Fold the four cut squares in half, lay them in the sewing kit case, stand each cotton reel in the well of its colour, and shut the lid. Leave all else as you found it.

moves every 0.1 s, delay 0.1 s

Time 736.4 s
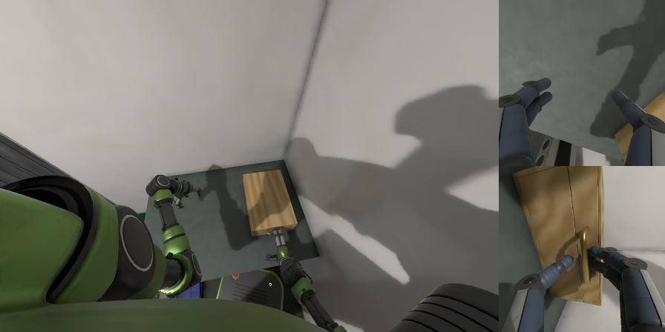C555 R533731308483525595496403524023t500479646i512520646m488519646e573650197 L420713346500600500583500556089t500553646i512447647m488448647e446658260

Ri500502501
R499499501m500505502
Rm500506502
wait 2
R500499499t500492500i500511501m500515501
R501499495t500483500i500522500m500526500
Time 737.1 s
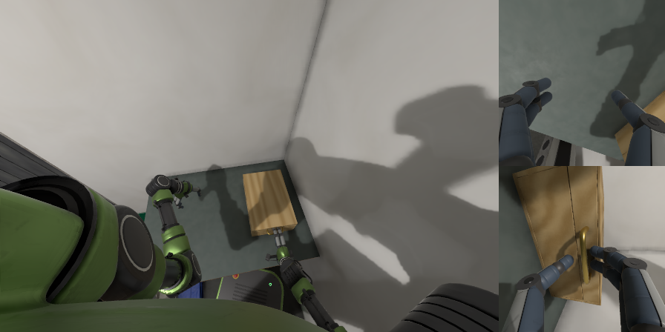C555 R533731308483525595496403524024t500479646i512520647m488519647e573649197 L420713346500600500583500556089t500553646i512447647m488448647e446658260

R502497489t500477500i500533499m500537498
R505494483t500474500i500539496m500543495
R510487478496500499500i500520498m500521498
R514479477492500498500i500504499m500501500
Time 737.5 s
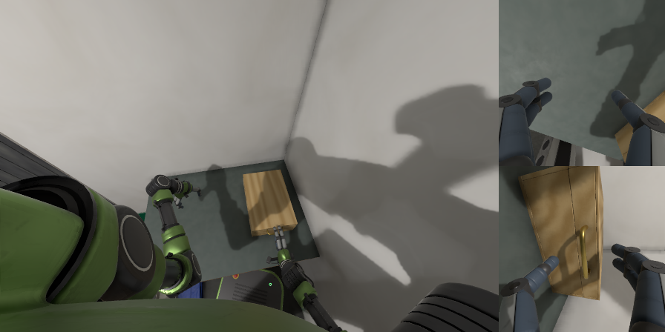C555 R534730305483525595496403524079t500456646i512551647m488554646e575648195 L420713346500600500583500556089t500553646i512447647m488448647e446658259

R515471482487500497500i500494501m500491502
R513466488484500497500
R510461494483500497500m500496501
R507458498483500498500
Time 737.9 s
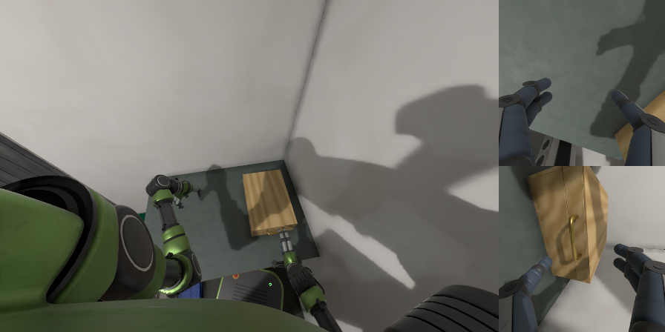C555 R539721299484539591493408539091t500446646i512554646m488555646e575643185 L420713346500600500583500556089t500553646i512447647m488448647e446658260

R505456501484499498500
R504455503485499498500m500499500
R503457504488500498500
R502461504490500498500
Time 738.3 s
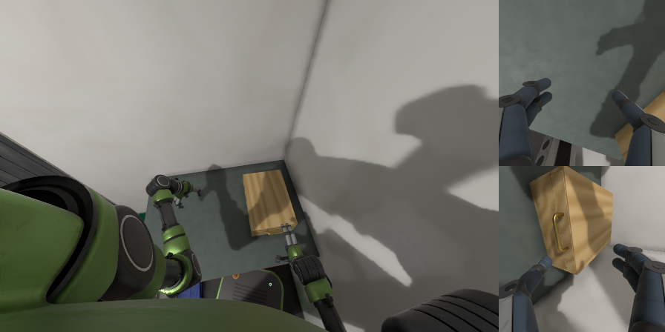C555 R541707299485556582490417555090t500446646i512554646m488553647e569642181 L420713346500600500583500556089t500553646i512447647m488448647e446658260

R502467503492500498500
R501473504494500499500
R501481503496500499500
R500488502
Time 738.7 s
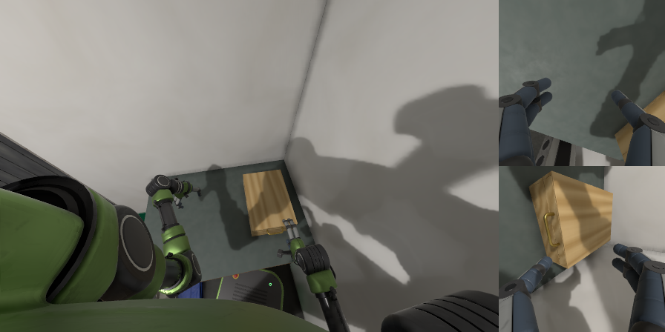C555 R541696300486563576489422562090t500446646i512554646m488553646e566644184 L420713346500600500583500556089t500553646i512447647m488448647e446658260

R500493501
hold
hold
hold
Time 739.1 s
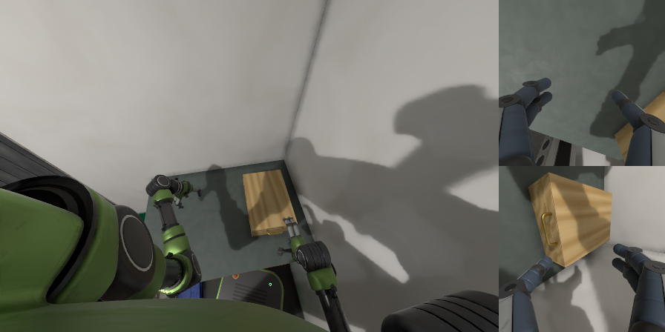C555 R541694301486564576488423563090t500446646i512554646m488553646e566645185 L420713346500600500583500556089t500553646i512447647m488448647e446658260

hold
hold
R499500500
hold
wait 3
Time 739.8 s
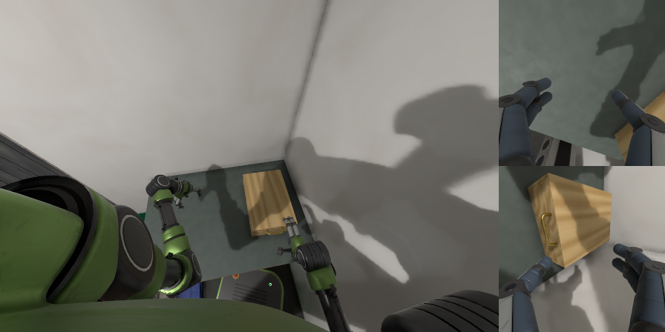C555 R541694301486564576488423563090t500446646i512554646m488553646e566645186 L420713346500600500583500556089t500553646i512447647m488448647e446658260

hold
hold
hold
hold
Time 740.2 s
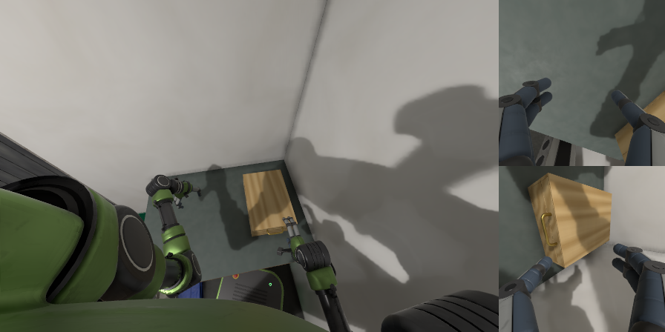C555 R541694301486564576488423563090t500446646i512554646m488553646e566645186 L420713346500600500583500556089t500553646i512447647m488448647e446658260

hold
hold
hold
hold
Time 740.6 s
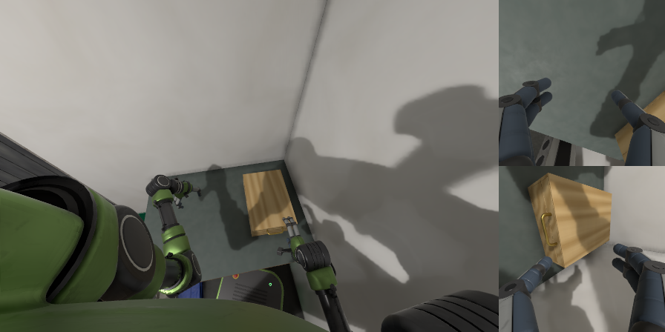C555 R541694301486564576488423563090t500446646i512554646m488553646e566645186 L420713346500600500583500556089t500553646i512447647m488448647e446658260

done
